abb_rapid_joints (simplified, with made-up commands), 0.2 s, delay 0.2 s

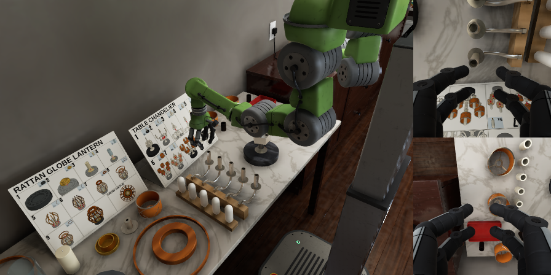R joints 45 -9 91 32 119 149 -16, 394 -510 328, 0 0 -100, 0 100 0, 22, tips 18 -19 147, 18 19 147, -18 19 147, -18 -19 147. L joints -7 -9 68 38 138 122 55, 522 145 181, -1 1 -100, 0 100 1, 36, tips 18 26 147, 18 -26 147, -18 -26 147, -18 26 147. Torso joints 822. Base. Camera -187 847 923, 57 -58 -58, -75 -65 -8
T_ROB_R: MoveAbsJ [45.0,-9.0,90.5,31.8,118.8,149.3,-16.2], v10, fine, tool0;
T_ROB_R: g_MoveTo 22.0;
T_ROB_R: Set_thumb [18.4,-19.3,146.7];
T_ROB_R: Set_index [18.4,18.7,146.6];
T_ROB_R: Set_middle [-18.4,18.7,146.6];
T_ROB_R: Set_ring [-18.4,-18.7,146.6];
T_ROB_L: MoveAbsJ [-6.8,-8.6,67.9,38.5,137.7,121.8,55.0], v10, fine, tool0;
T_ROB_L: g_MoveTo 35.7;
T_ROB_L: Set_thumb [18.4,26.0,146.7];
T_ROB_L: Set_index [18.4,-25.6,146.6];
T_ROB_L: Set_middle [-18.4,-25.6,146.6];
T_ROB_L: Set_ring [-18.4,25.6,146.6];
Set_torso [822.3];
Set_base [0.0,0.0,0.0];

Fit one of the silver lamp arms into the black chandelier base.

T_ROB_R: MoveAbsJ [45.1,-9.1,90.6,31.7,118.8,149.3,-16.3], v10, fine, tool0;
T_ROB_R: g_MoveTo 21.9;
T_ROB_R: Set_thumb [18.4,-19.5,146.3];
T_ROB_R: Set_index [18.4,18.6,146.7];
T_ROB_R: Set_middle [-18.4,18.6,146.7];
T_ROB_R: Set_ring [-18.4,-18.6,146.8];
T_ROB_L: MoveAbsJ [-8.1,-5.7,61.2,38.9,141.5,115.7,59.9], v150, fine, tool0;
T_ROB_L: Set_thumb [18.4,26.2,146.7];
T_ROB_L: Set_index [18.4,-25.5,146.8];
T_ROB_L: Set_middle [-18.4,-25.5,146.8];
T_ROB_L: Set_ring [-18.4,26.5,146.8];
Set_base [0.0,-0.1,0.0];
